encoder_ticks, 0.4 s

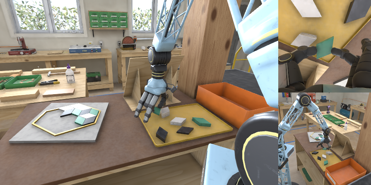R joints 55 31 5 118 -5 31 -117, 424 -437 942, 0 0 -100, 31 95 0, 38, tips 0 -33 158, 30 111 168, 0 28 160, -30 111 168. Torso joints 544. Base. Camera 197 210 1329, 41 -82 -39, -89 -45 1
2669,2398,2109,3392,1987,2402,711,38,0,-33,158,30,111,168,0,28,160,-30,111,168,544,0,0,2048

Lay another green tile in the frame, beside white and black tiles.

2554,2410,2123,3368,1977,2417,804,23,0,-31,158,30,111,167,0,25,160,-30,111,167,544,0,0,2048
